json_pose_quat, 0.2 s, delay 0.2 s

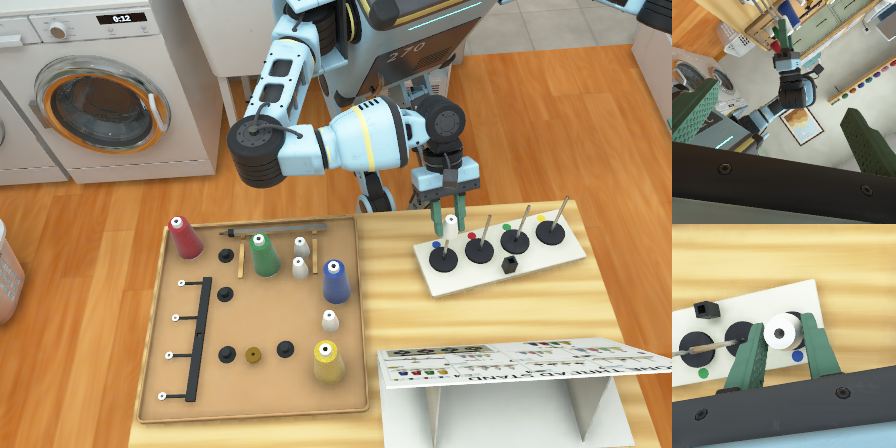R 517 -192 143, 48 -11 -87, -21 -98 0, 31. L 616 184 317, -27 -89 -38, 50 -46 73, 110. Base. Camera 954 -587 1008, -52 20 -83, 44 89 -6
{"right": {"position": [0.517, -0.192, 0.143], "rotation": [0.029, 0.961, -0.102, 0.255], "gripper": 0.031}, "left": {"position": [0.616, 0.184, 0.317], "rotation": [0.497, 0.816, 0.149, -0.256], "gripper": 0.110}, "base": [0.000, 0.000, 0.000]}

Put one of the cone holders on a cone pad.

{"right": {"position": [0.517, -0.192, 0.066], "gripper": 0.000}}
